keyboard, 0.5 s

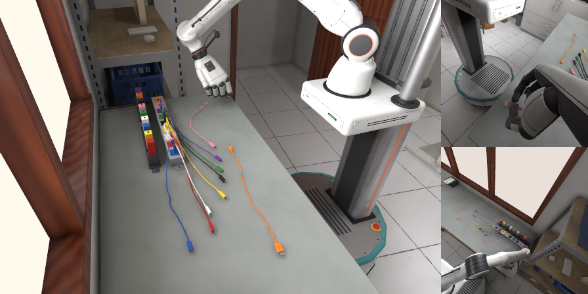R 12 614 1193, 20 93 31, 52 17 -84, 1, tips 24 49 156, 28 80 157, 9 64 89, -14 61 80, -31 59 73. Base. Camera 651, 0 61 80, 100 0 0

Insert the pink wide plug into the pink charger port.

> a7 r5 s3 q4 j7 x1 thumb 0 -6 4 index -1 5 3
